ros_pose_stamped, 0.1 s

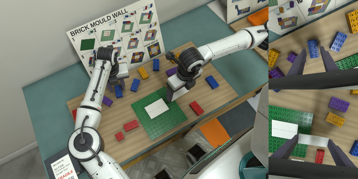R 396 -113 85, 0 -1 -100, -4 -100 1, 95. L 587 96 60, 0 0 -100, -38 -93 0, 45. Base. Camera 206 196 834, 39 -19 -90, -56 -83 -6
right_pose: {position: {x: 0.3957, y: -0.1130, z: 0.0850}, orientation: {x: 1.000, y: -0.020, z: -0.002, w: 0.004}}
right_gripper: {position: 0.0946}
left_pose: {position: {x: 0.5868, y: 0.0956, z: 0.0601}, orientation: {x: -0.981, y: 0.193, z: 0.001, w: 0.001}}
left_gripper: {position: 0.0451}
base: {forward: 0.0000, left: 0.0000, turn_left: 0.000}

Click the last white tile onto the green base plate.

right_pose: {position: {x: 0.3804, y: -0.0655, z: 0.0800}, orientation: {x: 1.000, y: -0.029, z: 0.000, w: -0.002}}
right_gripper: {position: 0.0848}
left_pose: {position: {x: 0.5868, y: 0.0957, z: 0.0600}, orientation: {x: -0.981, y: 0.193, z: 0.001, w: 0.000}}
base: {forward: 0.0002, left: -0.0001, turn_left: 0.000}
